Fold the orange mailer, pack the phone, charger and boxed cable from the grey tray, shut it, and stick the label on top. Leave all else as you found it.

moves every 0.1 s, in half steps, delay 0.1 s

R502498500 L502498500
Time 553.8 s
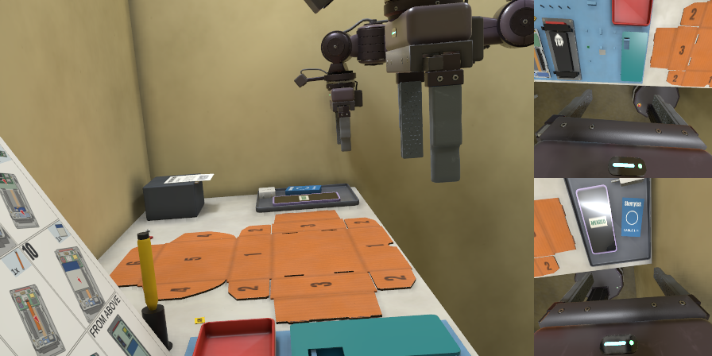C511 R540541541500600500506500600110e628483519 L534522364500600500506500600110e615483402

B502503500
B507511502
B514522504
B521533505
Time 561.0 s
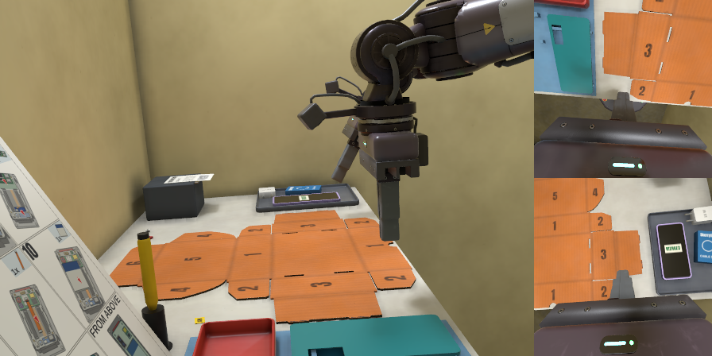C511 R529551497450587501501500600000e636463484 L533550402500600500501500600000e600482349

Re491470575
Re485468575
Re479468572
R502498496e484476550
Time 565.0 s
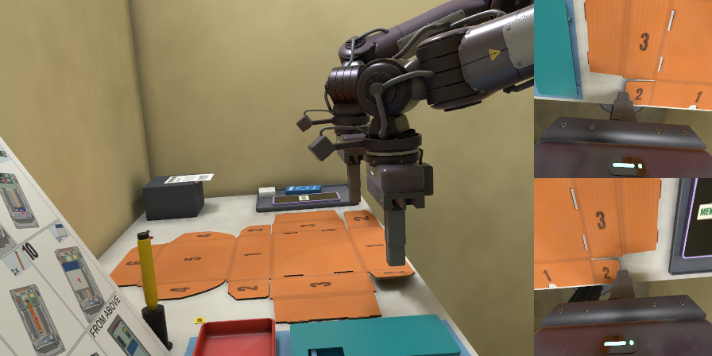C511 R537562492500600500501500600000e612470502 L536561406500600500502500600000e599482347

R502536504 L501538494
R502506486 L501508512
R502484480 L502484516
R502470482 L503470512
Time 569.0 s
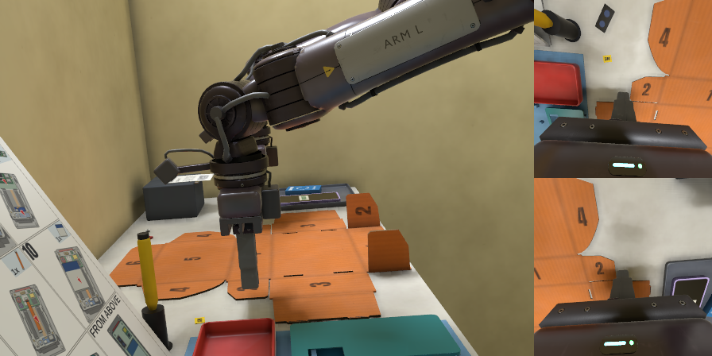C511 R491563496500600500501500600000e568474498 L490563404500600501502499600000e568480366

hold
hold
hold
hold
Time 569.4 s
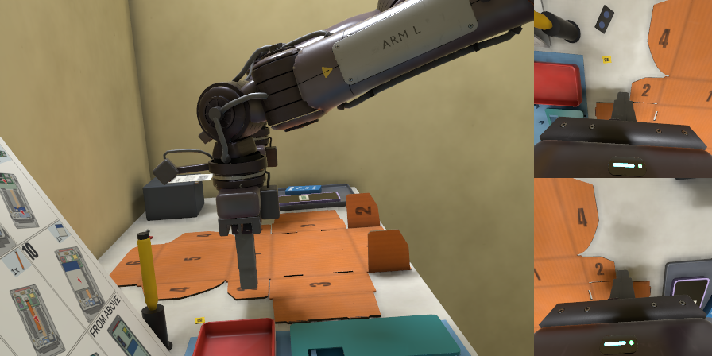C511 R491563496500600500501500600000e568474498 L489563404500600501502499600000e567480366

Le489496495
Le484496486
Le480496481
L500500498500500500500e476496481
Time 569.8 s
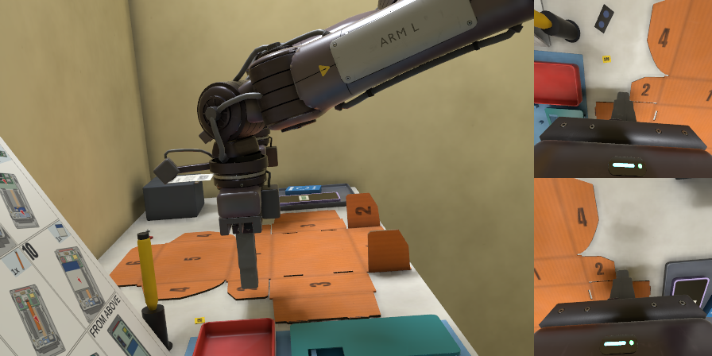C511 R491563496500600500502500600000e567474498 L490563404500600500502500600000e566480364

Le474494483
Le472492482
Le468490482
Le464488483
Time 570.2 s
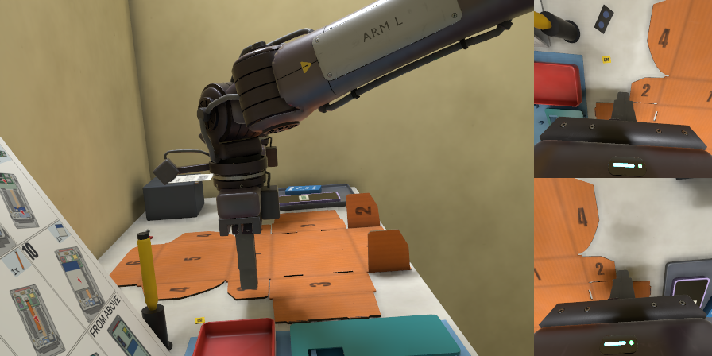C511 R491563496500600500501500600000e568474498 L489563404500600500502500600000e562479359

Le462484485
Le459482487
Le459480489
R502504498 L502506498e464482496
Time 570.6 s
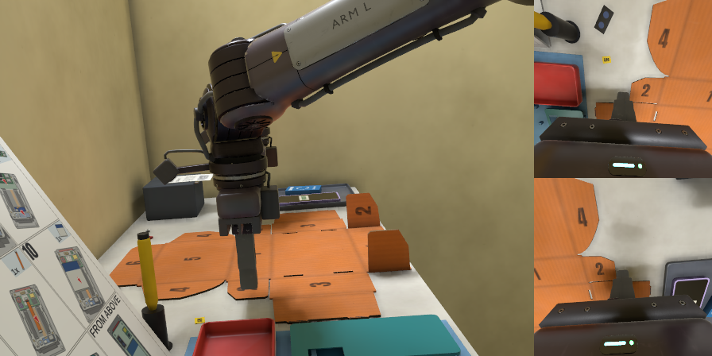C511 R491563496500600500501500600000e568474498 L489563404500600500502500600000e554476355

R502516498 L502516498500500500500e475486505
R502522496 L502522498498500500500
R502520496 L500520500
R502514496 L502514500
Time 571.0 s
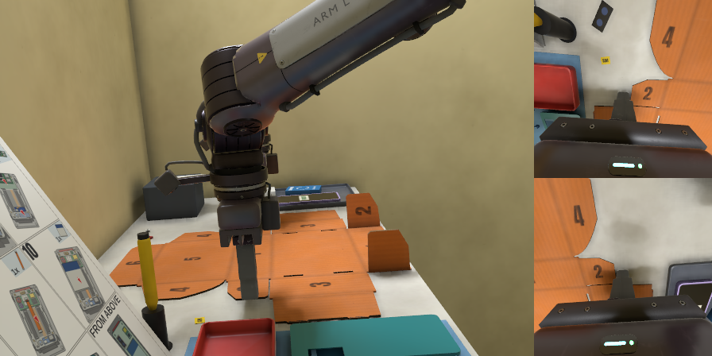C511 R491567495500600500502500600000e567474498 L489567404500600499502501600000e549474355

R503510494 L504510500
R503506494 L502506502
R501500490 L501502506
R501500488 L503500510
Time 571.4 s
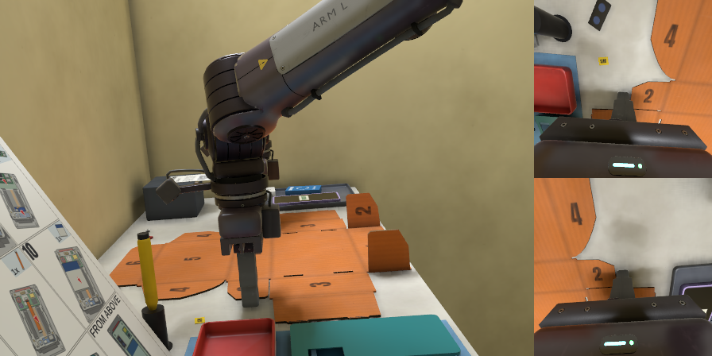C511 R491569495500600500502500600000e566474497 L489569404500600499502501600000e549473356

R499500490500500498500 L503500512
R501492492 L501492508
R501480490 L501480508
R502468486 L503468510
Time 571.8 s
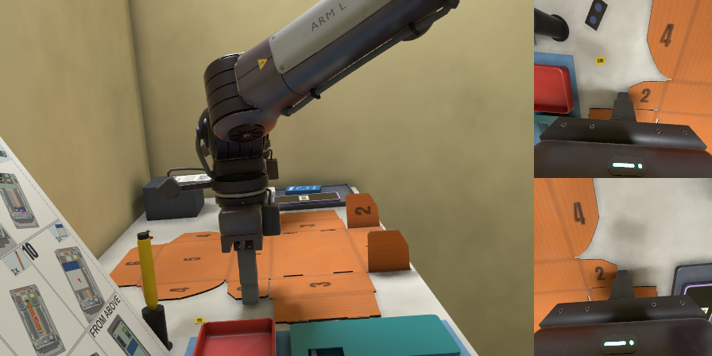C511 R491568494501600501502499600000e566474497 L489569406500600498502502600000e548473357

R502462482 L504462515
R503462478 L504462519
R503466474 L503466523
R501482488 L503480510
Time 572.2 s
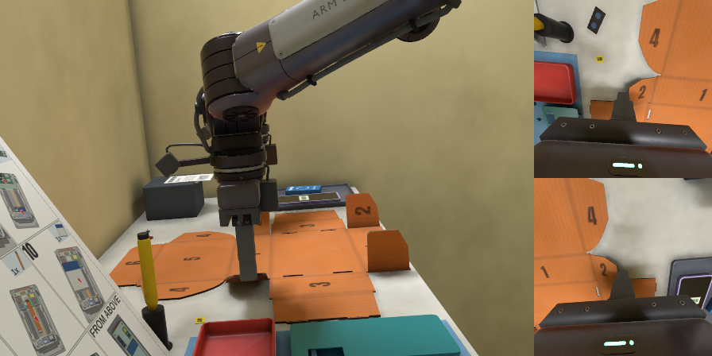C511 R491561491500600501502499600000e568475496 L489561408500600498502502600000e550474357

R503502512 L502498486
R503526527 L501526472
R503548525 L501550472
R503542508 L502544484
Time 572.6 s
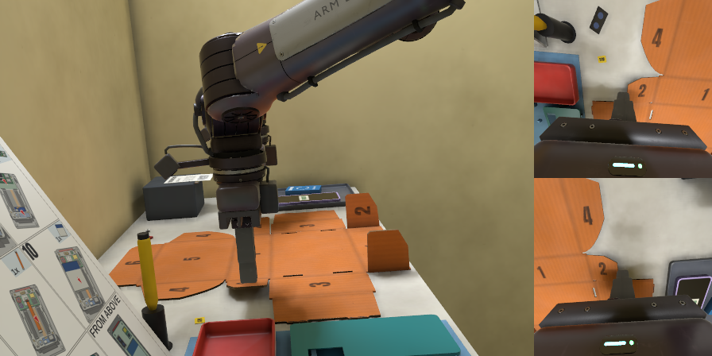C511 R491564494501600500501500600000e567474497 L489564406500600499502501600000e550474356

R501516492 L502516504
R502490482 L502490516
R504472482 L504472515
R502464480 L504464517
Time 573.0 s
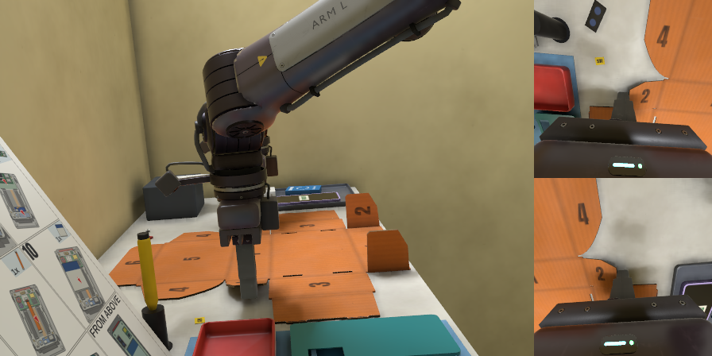C511 R491566493501600500502500600000e566474497 L489567407500600499502501600000e549473357

R501464474 L504466521
R502468470 L503468529
R500474464 L504472535
R501478458 L503478541
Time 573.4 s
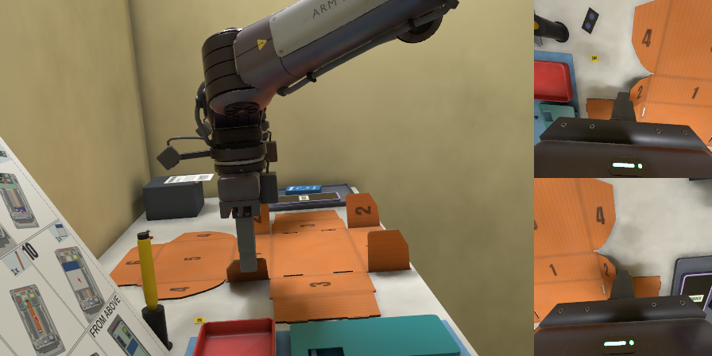C511 R491559488500600500502500600000e568475495 L489559412500600499502501600000e550474358

R502484452 L503484545
R500488452496500502500 L503488543506500501500
R500494454488500501500 L505494541512500499500
R501506458484500500500 L505504539518500500500
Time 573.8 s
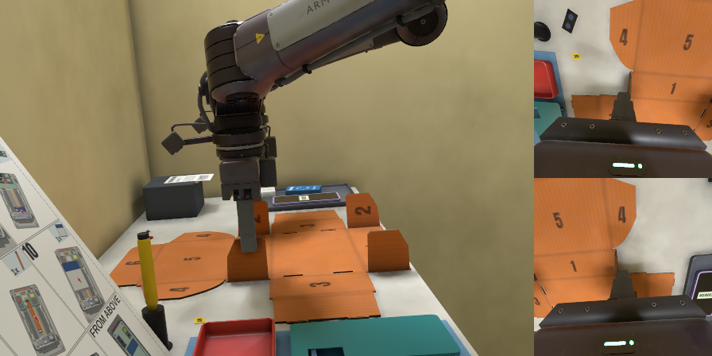C511 R490556478500600497502503600000e569477490 L489557421500600502502498600000e549473364

R501518458482500502500 L503516539520500500500
R502524464482500502500 L504526531516500500500
R501528472484500500500 L503530525514500500500
R500528480490500501500 L502528518512500499500
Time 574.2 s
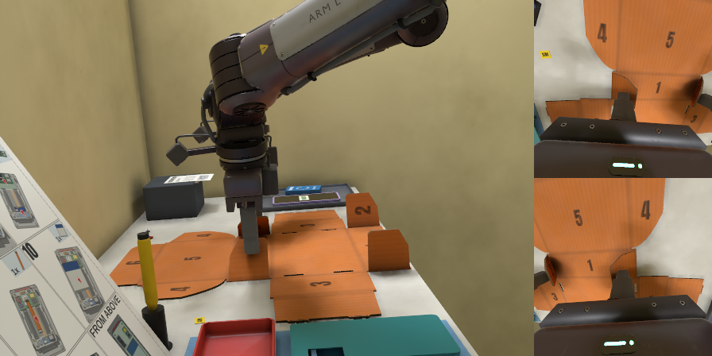C511 R490561470500599484501516599000e568478488 L490561429500599515502485599000e549472367

R502524486494500501500 L501524510508500501500
R503520490 L502518504504500500500
R503514494498500500510 L504514500502500500500
R502500496500500500508 L504486500
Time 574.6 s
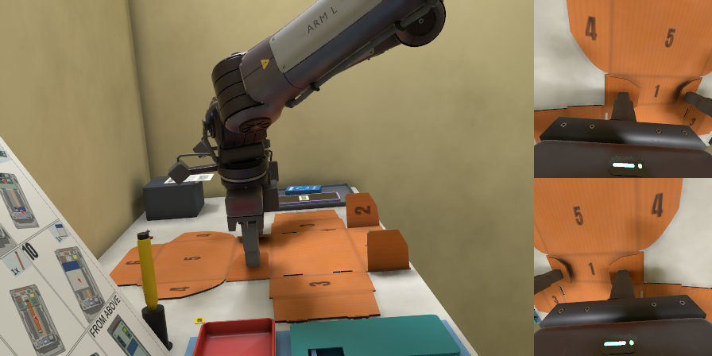C511 R490566467500598479502521598000e567478487 L490566432500598520502480598000e547471369

R502484498500500500510 L502450496e502506480
R504472500 L505424491500508500500
R502468500500500500510 L512414485498522502510
R502464500 L518432482496540503508
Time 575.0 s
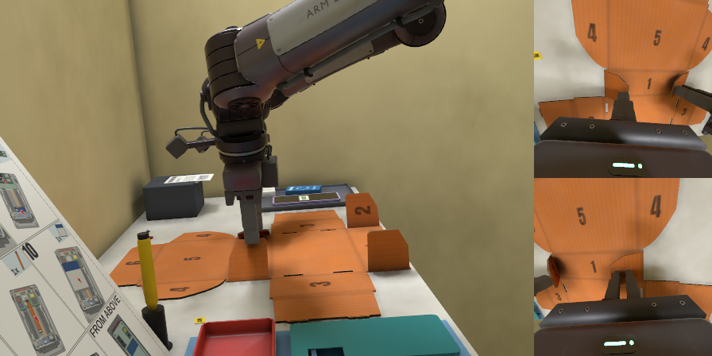C511 R490563468500598479501521598009e567478487 L490555431501598520507480598000e549472365

R502458502500500500516 L524464483493558505512
R502454504 L526484483493568507500
R499452506502500498507 L526492483493570507513
R497462512503498492500 L526494483493570507500
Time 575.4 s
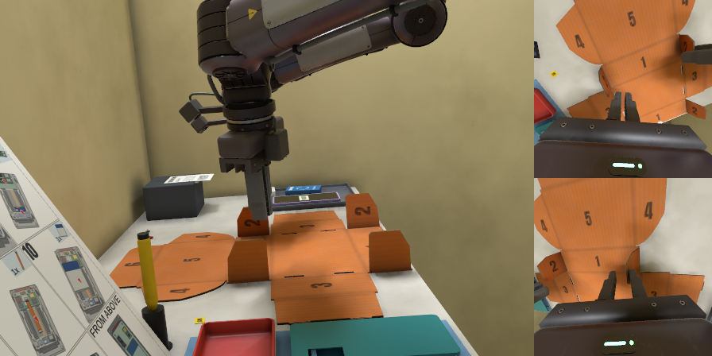C511 R490554469500598479501521598030e567478486 L495548428503599514550486586006e549473362

R494478519506498483505 L526494483493570507514
R489490523509498479500e427474487 L526498483491568505500
R489498523508496481504e434474482 L526498485491568505506
R492502519506496483500e445474489 L526498487493566507500
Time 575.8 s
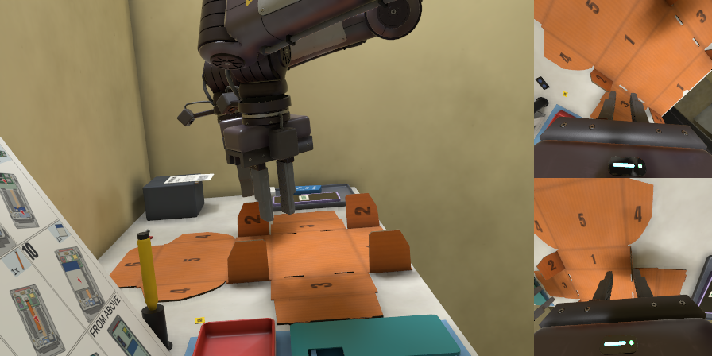C511 R488550473512598484502516599040e557475484 L501547425504600506587494549031e546471360

R494500515506498485500e452474496 L524496487493562507504
R496498514506498487500e460476499 L522496487493554505500
R499498512505498489500e468478500 L517498490496542503500
R499498508e480486502 L511500493498526502500
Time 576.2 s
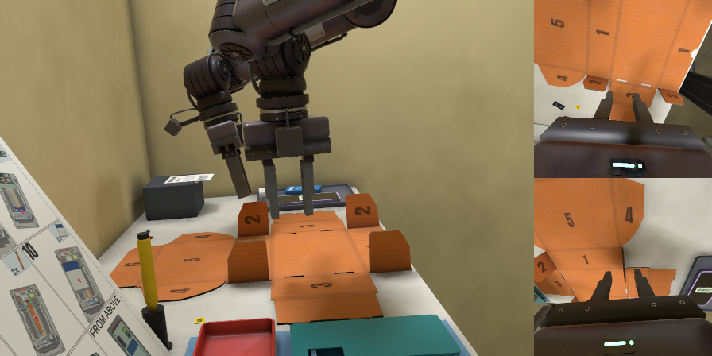C511 R486550477524596488502512599040e547470482 L505547423501600500600499506035e544470358

R502498502502500498500e490492501
Re494496499
hold
hold
hold
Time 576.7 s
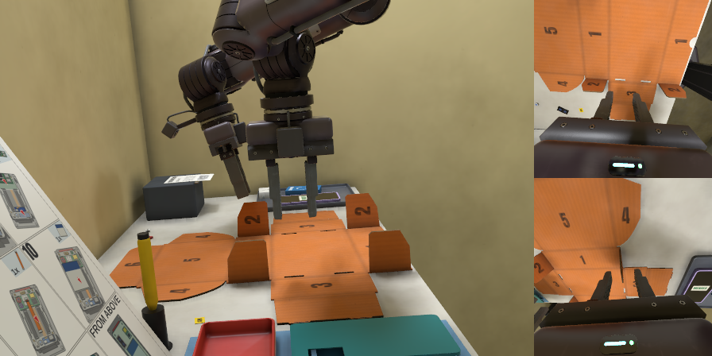C511 R486551478526596490502510599040e545468482 L506547422500600499600500498035e543470357

hold
R504496498
hold
R504496497
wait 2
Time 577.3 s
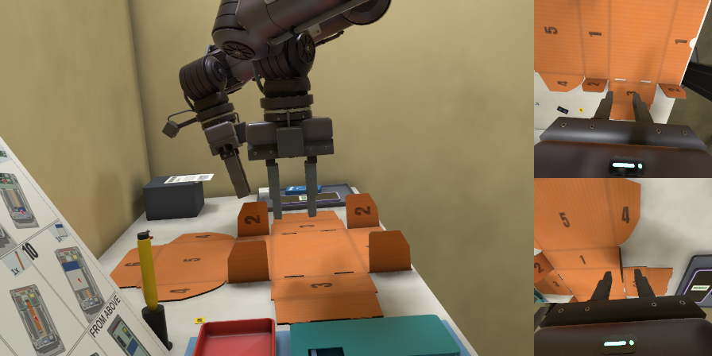C511 R486550478526596490502510599040e545469482 L506547422500600499600500498035e543470357

R509524493500498500497 L502498496
R513550490500498500475 L503496494
R517558490 L503496494502498500500
R515552492500498500460 L503498494
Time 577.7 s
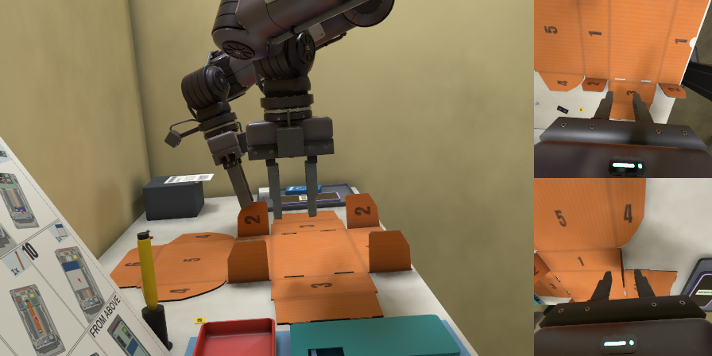C511 R487556477526596490501511599040e546469483 L506547422500600499600500498035e543470357

R511530493
hold
hold
hold
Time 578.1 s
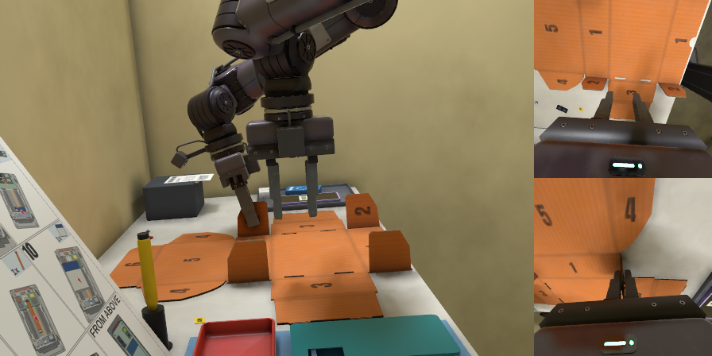C511 R489564476526596490500511599003e547470483 L506547421500600500600500499035e544470356

hold
R502496498502500502500
R502494496506500513500
R506492497511502524500
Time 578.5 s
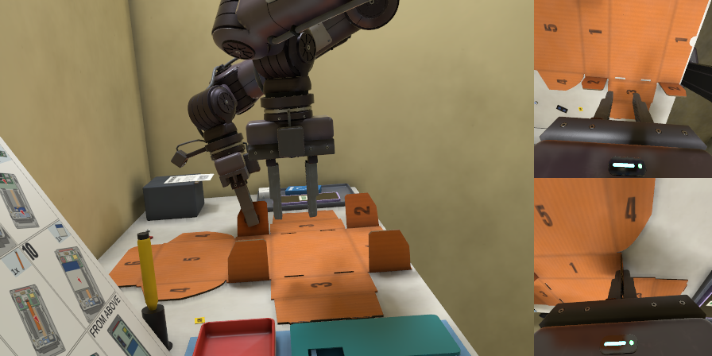C511 R489564476525596491500509600002e547470483 L506547421500600500600500499035e544470356

R512490497514502536500
R514488498513502544500
R517488496512502550500
R515490494514504554500 L502498498
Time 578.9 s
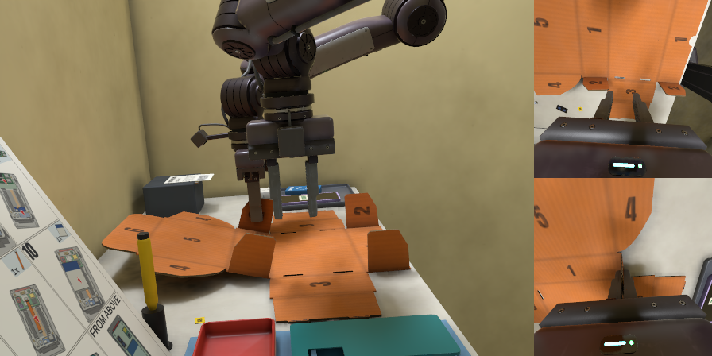C511 R491561476497600500501500600002e568478489 L506547421500600500600500499035e544470356

R515492492513506556500
R515494492512506554500
R515496494510506550500
R514496498510508550500
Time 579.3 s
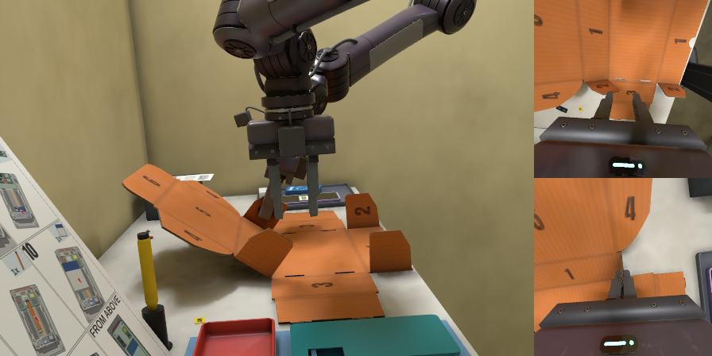C511 R494560474459591510507492599002e587472507 L506546421500600500600500499035e543470356

R516498500510510554500
R518498502508510553500 L502500498
R516498504508508547500 L502510498
R512498503507506541500 L502522498
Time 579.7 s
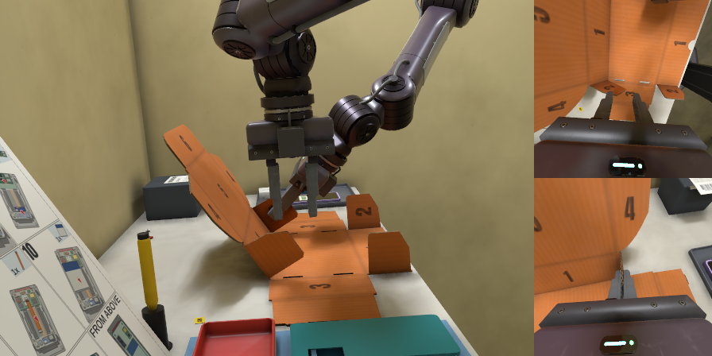C511 R498560473430570517517492598002e591470510 L506547421500600500600500499035e543470356

R508500503505502529500 L502526498
R506500503502500516500 L502524498
R502498502501498508500 L502518498
R500498502500494504524 L502512498
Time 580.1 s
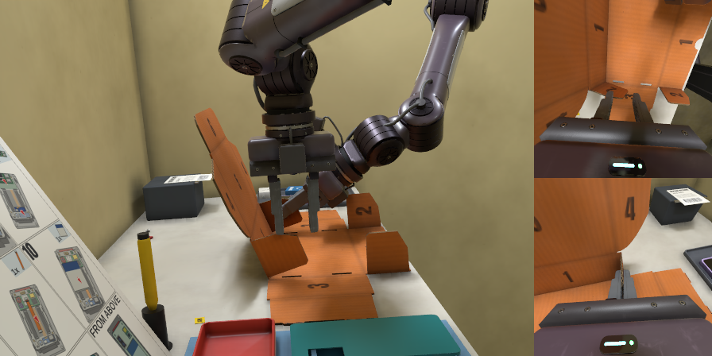C511 R500560474420556519519494598002e593473505 L506552421500600500600500499035e544470356

hold
L504508497
R500498500500500502500
hold
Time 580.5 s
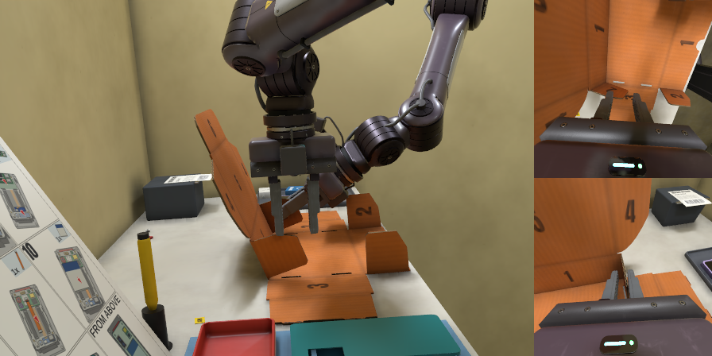C511 R499560474419555517517495598023e593472506 L506552422499600500600501499035e544470356

L505508495
R504494497
R517470494e504488519
R535446494500500500503
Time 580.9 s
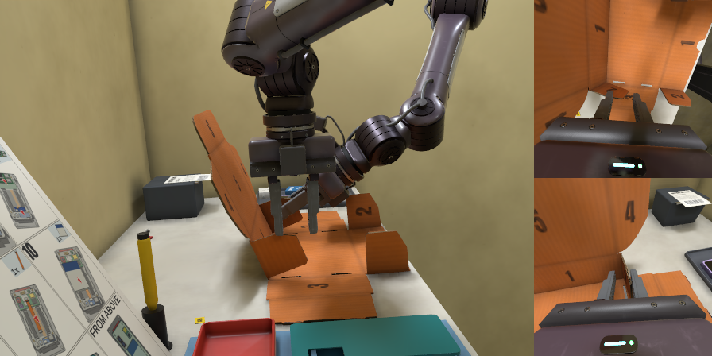C511 R500558474418555517517495598026e593472506 L506552422499600500600501499035e544470355

R563440498498496498500
R587448498497490494508
R604464505495486491500
R612480508493484491508e525432557
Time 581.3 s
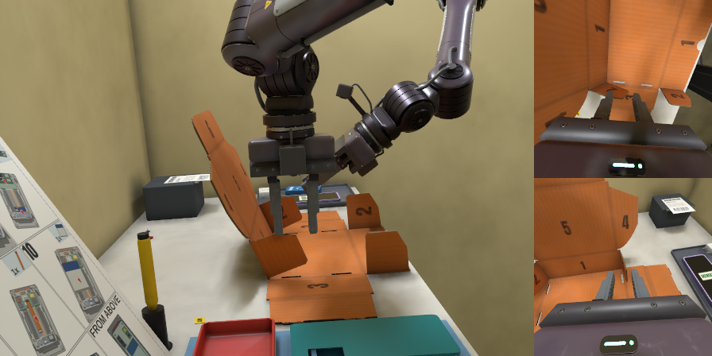C511 R516547474420559511511496599034e599463517 L506552422499600500600501499035e544470355

R614498508492484499500e521448539
R610514507489488511500
R598532506485496524500
R578544503486500535500
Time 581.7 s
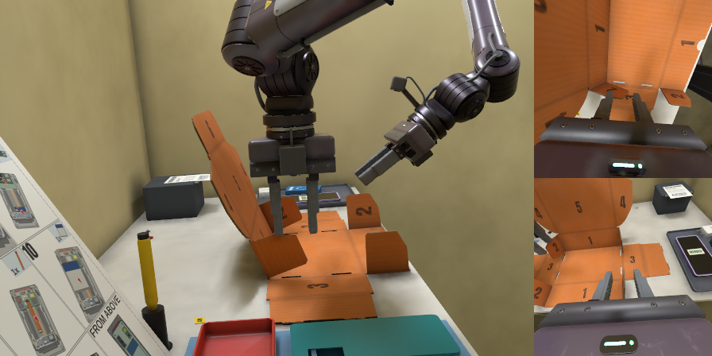C511 R540548476417556499501504600038e606453525 L506552422499600500600501499035e544470355

R541544497488500529500
R505538495494500515500
R490522499497500506500
hold
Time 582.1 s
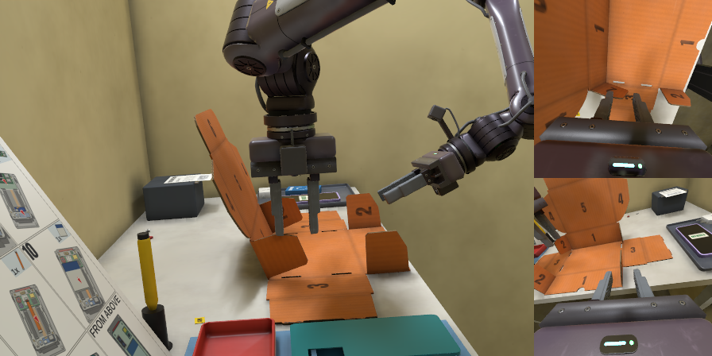C511 R547557476409541495500512599038e613462513 L506552422499600501600501499035e544470355

hold
hold
hold
hold
R500500498
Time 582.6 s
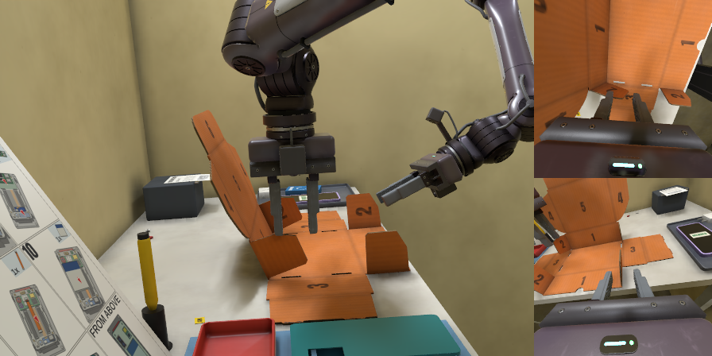C511 R546557476409541495500513599038e613463512 L506552422499600500600501499035e544470355

R500502500
hold
hold
hold
R483508494502502502497
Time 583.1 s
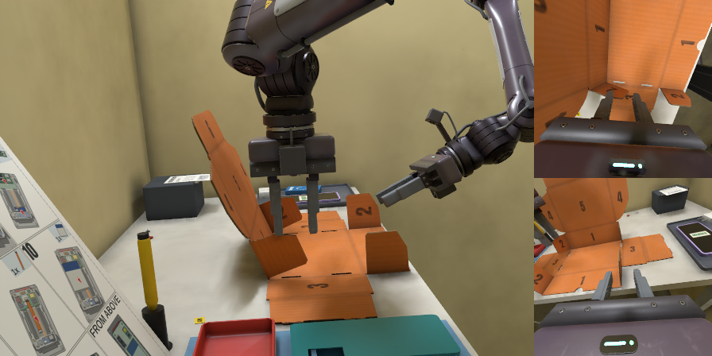C511 R546558476409541495500513599038e613463512 L506552422499600500600501499035e544470355

R463516489504504502500
R457518489504506500500
R465516490
R479510493502502500500
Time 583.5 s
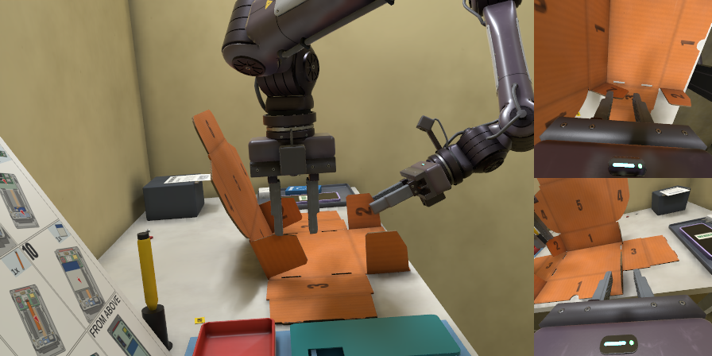C511 R540560475408540498502511599038e611467508 L506552422499600500600501499035e544470355

hold
hold
R502498498
R502498498500500500464
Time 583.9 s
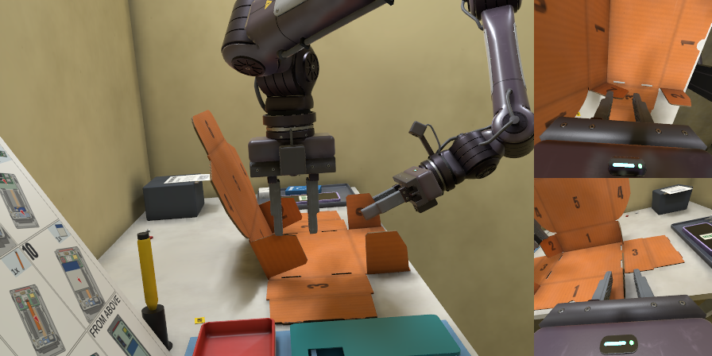C511 R537562474408540499503510599036e610468506 L506552422499600500600501499035e544470355

hold
hold
hold
hold
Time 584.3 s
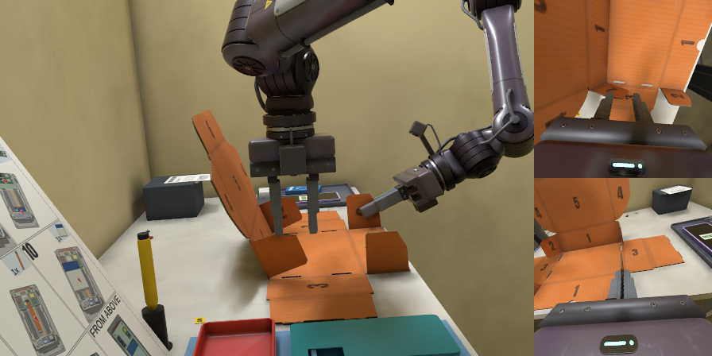C511 R537562474408540499503510599003e610468507 L506552422499600500600501499035e544470355

R500498498500500498500
R496496498506500487500
R493494495512500471500
R486492496507500457500e470458565
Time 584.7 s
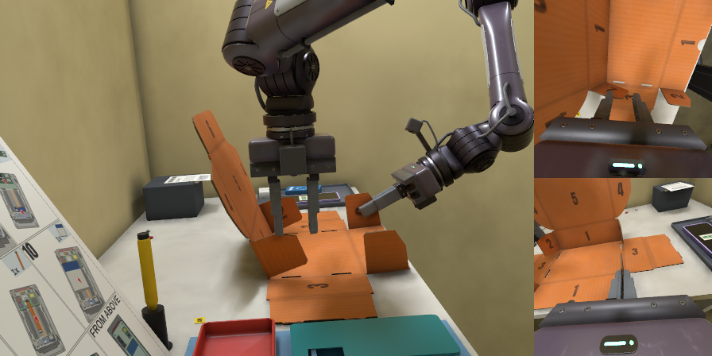C511 R536561474412547501504507600002e609467509 L506552422499600500600501499035e544470355

R484492498500500448500
R480494498497500443500
R480496496495500441500e445450554
R480496496497500445500e445460540
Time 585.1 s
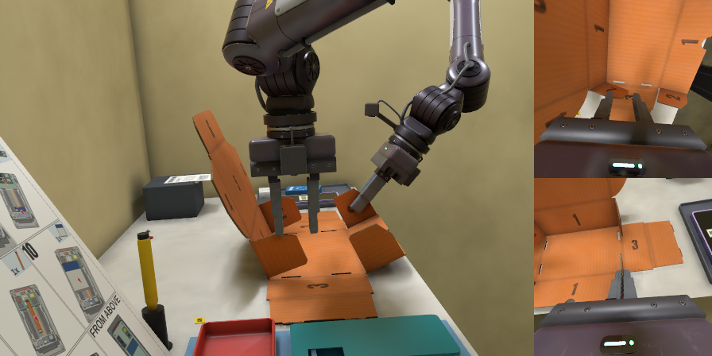C511 R533560474437578501505503600003e602456523 L506552422499600500600501499035e544470355

R482498498498500453500
R484500498497500459500
R486502498497502461500
R486504498499502462500
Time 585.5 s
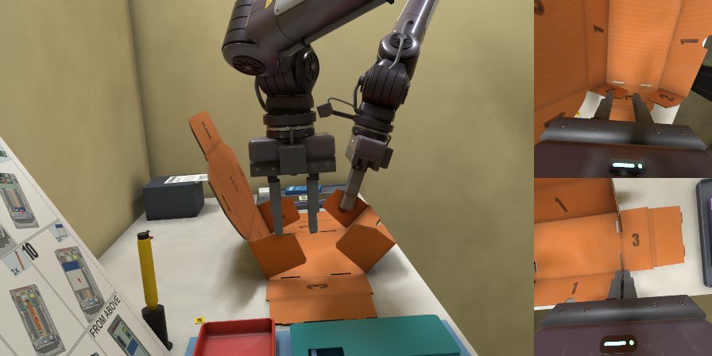C511 R530559474468595500505502600002e593450529 L506552422499600500600501499035e544470355

R486506498499502460500
R486508500497504457500
R486510500498504453500 L509508495500500498513
R486514500498504447500e398554425 L515508496
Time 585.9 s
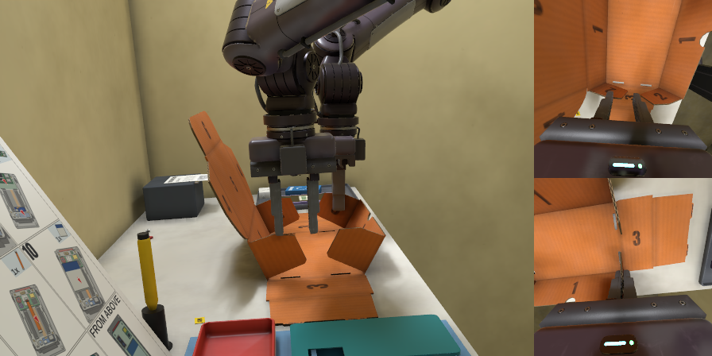C511 R526559474499600499506501600002e585460521 L506552421498600500600502499035e544470355

R488516499498502449500e384530429 L521510496500500496528
R493516493497500459500e389502448 L521508496
R497514494500502470500e399478470 L519508496498502498509
R498514496500502480500e424474479 L517514494498504498500
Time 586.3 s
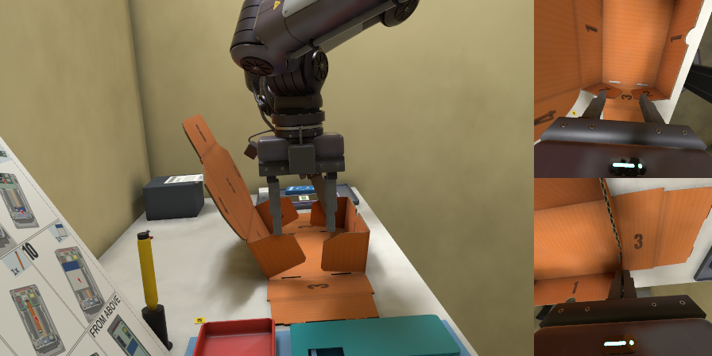C511 R523561474534594498506500600002e561466507 L509552421498600501600502499064e545471354

R500512498499502488500e452480482 L517518494500506496483
R502510498500502496500e477492489 L517522494
L515526496499502492478
L513524495498500484500
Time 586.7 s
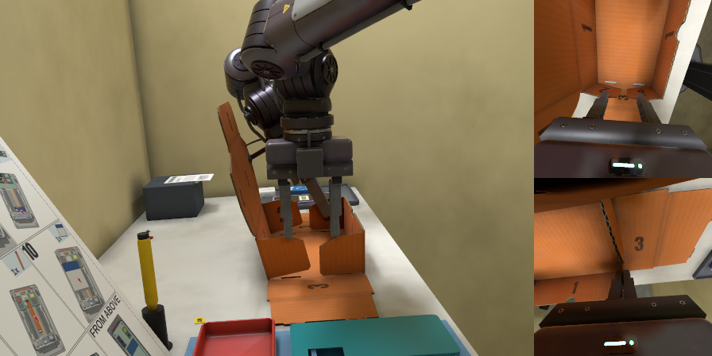C511 R523561474542591498506500600003e549461504 L511554421498600501600502496045e546472353

R502506498500502502523 L509522495498500480500
hold
hold
hold
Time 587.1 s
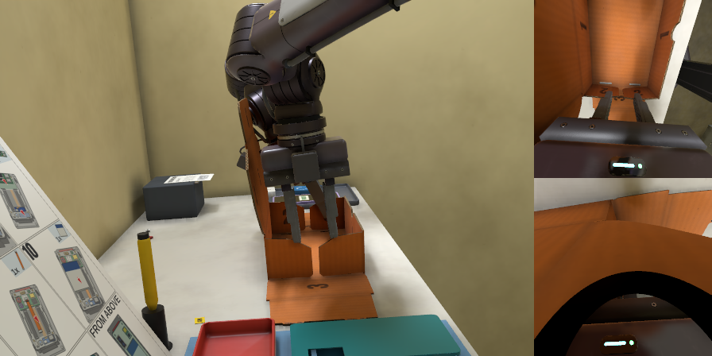C511 R523562474542591497507500600007e549461504 L512555421507600500600493496039e545471357

hold
hold
R500494498502500504500
R498474498502498518500
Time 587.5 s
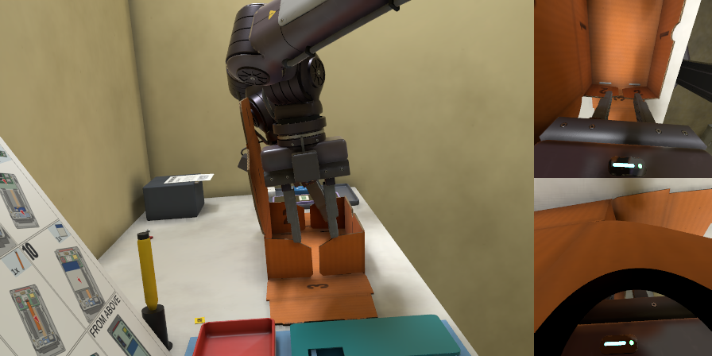C511 R523562474541591497507500600026e550462504 L512555421507600500600493496039e545471357

R496454498502498531495
R495442511501498538500e558458584
R491434527502496547483e563432594
R489450553501496538500e559428580
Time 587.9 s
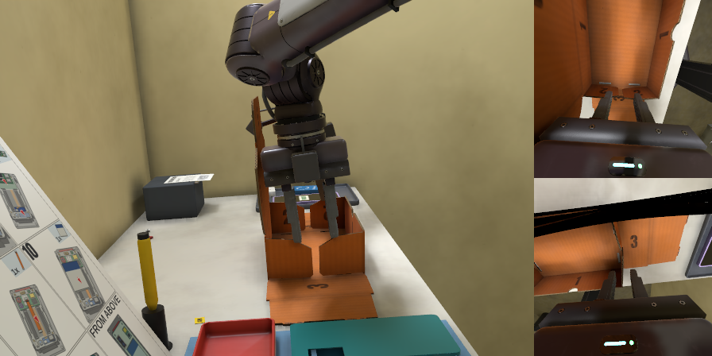C511 R522552476517599500505499600025e560456518 L512555421508600500600492496038e545471358

R484478581499498522481e544438556
R478510596499500510500
R478532598499500506500
R484550585
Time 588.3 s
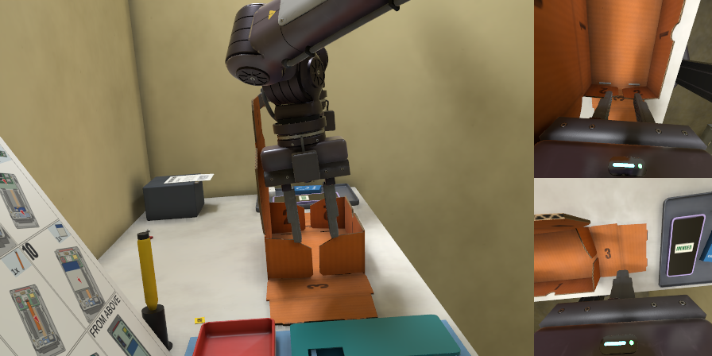C511 R518549495501600500504500600000e570443531 L512555421508600500600492496039e545470358

R488564569502500502500
R492562549
R496550536
R497532522
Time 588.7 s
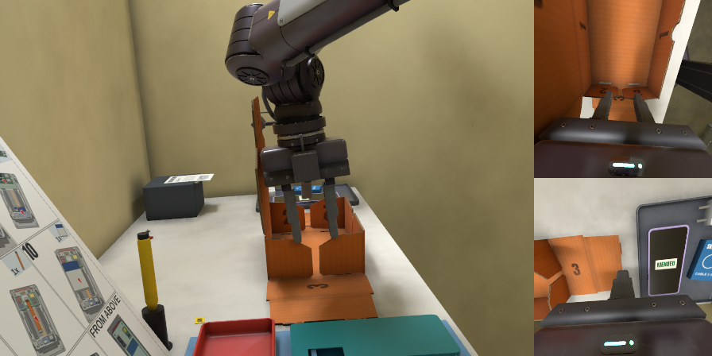C511 R515562509500600500504500600000e570445530 L512555421508600500600492496039e545471358

hold
hold
hold
R500502500
